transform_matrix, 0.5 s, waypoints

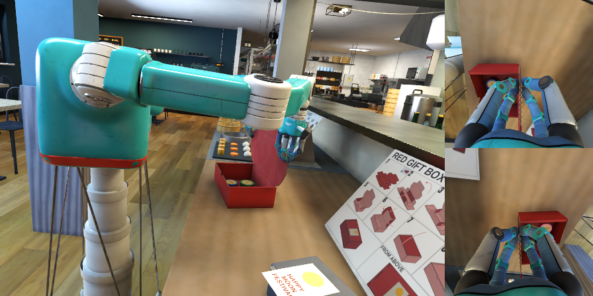R 539 -134 953, -1 5 -100, -67 74 4, 3, tips 0 -7 123, 9 0 123, 0 9 123, -7 0 123. L 539 189 951, 2 -4 -100, 71 71 -1, 6, tips 0 12 121, 6 0 123, 0 -7 123, -12 0 122. Base. Camera 149 -870 1180, 23 94 -26, 97 -22 10
right matrix: -0.740 -0.672 -0.008 0.539 -0.672 0.739 0.049 -0.134 -0.027 0.042 -0.999 0.953; gripper: 0.003; thumb: 0.000 -0.007 0.123; index: 0.009 0.000 0.123; middle: 0.000 0.009 0.123; ring: -0.007 0.000 0.123
left matrix: -0.707 0.706 0.025 0.539 0.706 0.708 -0.036 0.189 -0.043 -0.008 -0.999 0.951; gripper: 0.006; thumb: 0.000 0.012 0.121; index: 0.006 0.000 0.123; middle: 0.000 -0.007 0.123; ring: -0.012 0.000 0.122
base: 0.000 0.000 0.000

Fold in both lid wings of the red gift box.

right matrix: -0.961 -0.277 0.013 0.520 -0.277 0.960 0.038 -0.127 -0.024 0.033 -0.999 0.953; gripper: 0.000; thumb: 0.000 0.004 0.116; index: -0.008 0.000 0.113; middle: 0.000 -0.007 0.113; ring: 0.010 0.000 0.112
left matrix: -0.945 0.324 0.047 0.520 0.322 0.946 -0.028 0.183 -0.054 -0.011 -0.998 0.951; gripper: 0.000; thumb: 0.000 0.005 0.118; index: -0.011 0.000 0.113; middle: 0.000 0.008 0.113; ring: 0.000 0.000 0.116
base: -0.001 0.000 0.000
